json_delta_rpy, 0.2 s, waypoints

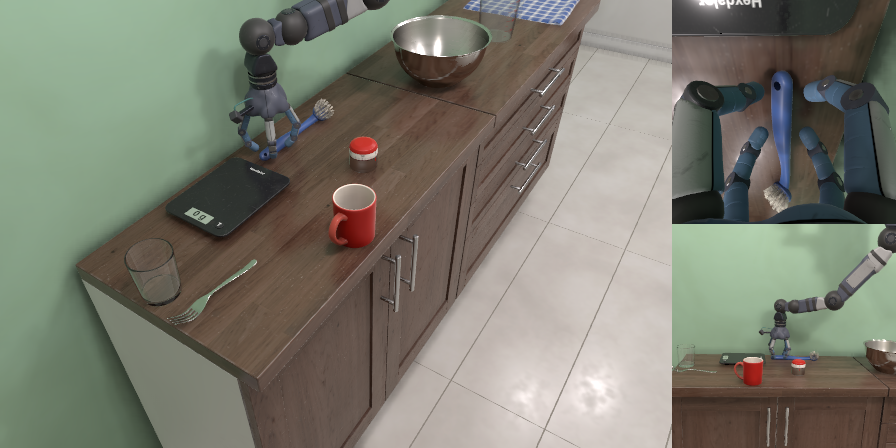R 420 -223 27, 0 0 -100, -71 -70 0, 58, tips 0 -37 147, 37 0 147, 0 36 146, -37 0 147. Base. Camera 1221 541 735, -60 -45 -66, -57 82 -4

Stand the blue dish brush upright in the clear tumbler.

{"arm": {"position": {"x": -0.2, "y": -1.0, "z": -9.0}, "rotation": {"roll": 0.0, "pitch": -0.3, "yaw": -0.1}, "thumb": {"thumb_x": 0.0, "thumb_y": -0.1, "thumb_z": 0.0}, "index": {"index_x": 0.6, "index_y": 0.0, "index_z": -0.1}, "middle": {"middle_x": 0.0, "middle_y": -0.4, "middle_z": -0.1}, "ring": {"ring_x": 0.4, "ring_y": 0.0, "ring_z": -0.1}}}
